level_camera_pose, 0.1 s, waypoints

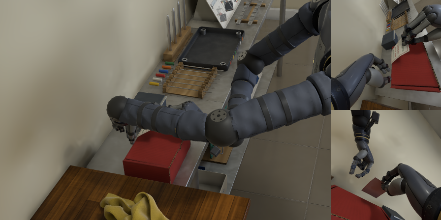R -72 1017 1425, -90 31 31, -30 -95 10, 0, tips 15 41 123, 24 52 125, 7 52 125, -10 42 56, -22 42 51. L -179 1030 1358, 2 100 5, 11 5 -99, 13, tips 15 -33 125, 23 -61 126, 6 -61 125, -10 -40 66, -21 -39 59. Camera 1182, -4 57 82, 100 7 0
R482754606410531531470405510000t500500500i500500500m500500500r500500500l500500500 L455757589502600505511505401013t500500500i500500500m500500500r500500500l500500500

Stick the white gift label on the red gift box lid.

R482756600410531531470405510000t501512496i498493497m499493497r500499501
